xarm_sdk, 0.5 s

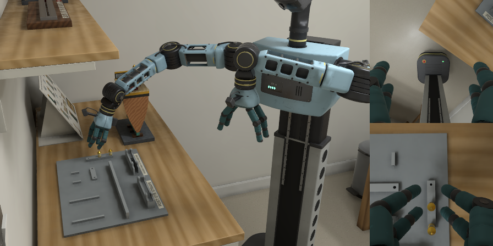R 511 -614 86, 35 -24 -91, -56 -83 0, 27, tips 19 -22 131, 19 21 131, -19 21 131, -19 -21 131. L 474 29 311, 0 0 -100, 0 -100 0, 112, tips 19 66 131, 19 -66 131, -19 -66 131, -19 66 131. Base. Camera 1430 554 822, -72 -56 -41, -61 79 -1
right.set_servo_cartesian([511.0, -614.2, 85.9, 179.7, -25.1, -33.8])
right.set_gripper_position(203)
right.move_thumb(18.5, -21.6, 131.2)
right.move_index(18.6, 21.3, 131.3)
right.move_middle(-18.6, 21.3, 130.8)
right.move_ring(-18.6, -20.9, 131.0)
left.set_servo_cartesian([473.8, 28.8, 311.0, -179.9, 0.1, 0.0])
left.set_gripper_position(850)
left.move_thumb(18.6, 66.1, 131.0)
left.move_index(18.6, -66.1, 131.0)
left.move_middle(-18.6, -66.1, 131.0)
left.move_ring(-18.6, 66.1, 131.0)
base.move(0.0, 0.0, 0.0)

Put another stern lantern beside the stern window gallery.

right.set_servo_cartesian([512.3, -614.7, 67.6, 179.8, -25.1, -33.5])
right.set_gripper_position(205)
right.move_thumb(18.5, -22.3, 131.2)
right.move_index(18.6, 21.7, 131.2)
right.move_middle(-18.6, 21.9, 130.6)
left.set_servo_cartesian([473.9, 28.9, 310.8, -179.9, 0.1, 0.0])
base.move(0.1, -0.1, 0.0)
